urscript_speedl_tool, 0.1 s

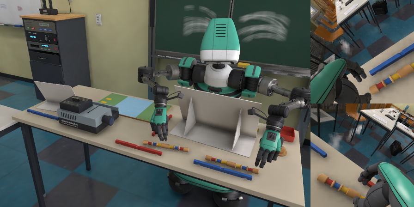R 61 657 1048, 20 98 -7, -27 -1 -96, 34, tips 15 22 125, 24 71 125, 7 71 125, -10 40 66, -21 39 60. L 450 658 865, -7 100 3, 42 0 91, 34, tips 15 -23 124, 24 -71 125, 6 -71 125, -10 -40 66, -22 -39 60. Base. Camera 715, 1 42 91, 100 -2 0

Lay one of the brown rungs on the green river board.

speedl(in_tool([-0.020, 0.002, 0.093, 0.00, 0.00, 0.00]), a=5) # right
rq_move(165) # right
set_thumb([0.000, 0.000, 0.000]) # right
set_index([0.000, 0.000, 0.000]) # right
set_middle([0.000, 0.000, 0.000]) # right
set_ring([0.000, 0.000, 0.000]) # right
set_little([0.000, 0.000, 0.000]) # right
speedl(in_tool([0.017, -0.005, 0.079, 0.00, 0.00, 0.00]), a=5) # left
rq_move(167) # left
set_thumb([0.000, 0.000, 0.000]) # left
set_index([0.000, 0.000, 0.000]) # left
set_middle([0.000, 0.000, 0.000]) # left
set_ring([0.000, 0.000, 0.000]) # left
set_little([0.000, 0.000, 0.000]) # left
set_base([0.000, 0.000, 0.00])
